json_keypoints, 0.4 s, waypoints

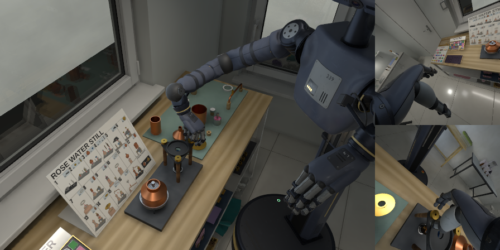R 473 -217 175, 16 0 -99, -67 73 -11, 34, tips 15 22 125, 24 71 125, 6 71 125, -10 40 66, -22 39 60. L 410 351 521, 0 0 -100, -100 0 0, 96, tips 15 12 123, 21 -106 124, 4 -106 125, -13 -107 122, -28 -104 102. Base. Camera 810 645 1077, -26 -70 -66, -94 33 2
{"right": {"points": [454.2, -217.4, 293.0, 491.4, -237.1, 177.5, 455.1, -197.8, 171.6], "thumb": [14.6, 22.2, 124.7], "index": [23.7, 70.9, 125.1], "middle": [6.2, 71.3, 125.1], "ring": [-9.9, 40.1, 65.9], "little": [-21.7, 39.5, 59.6]}, "left": {"points": [410.6, 351.2, 640.9, 352.3, 350.7, 521.1, 468.3, 351.1, 520.8], "thumb": [15.0, 12.0, 123.1], "index": [21.1, -105.7, 124.2], "middle": [4.0, -106.2, 125.3], "ring": [-12.5, -106.9, 121.5], "little": [-28.1, -104.4, 102.2]}, "base": [0.0, 0.0, 0.000]}

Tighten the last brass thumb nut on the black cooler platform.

{"right": {"points": [454.1, -239.4, 291.9, 493.3, -258.7, 177.0, 455.9, -220.0, 170.5], "thumb": [14.7, 22.0, 124.7], "index": [23.7, 70.8, 125.1], "middle": [6.1, 70.8, 125.1], "ring": [-10.0, 40.3, 65.5], "little": [-21.2, 39.5, 58.9]}, "left": {"points": [410.8, 351.7, 640.7, 352.5, 351.2, 520.9, 468.5, 351.6, 520.6]}, "base": [0.0, -0.1, 0.001]}
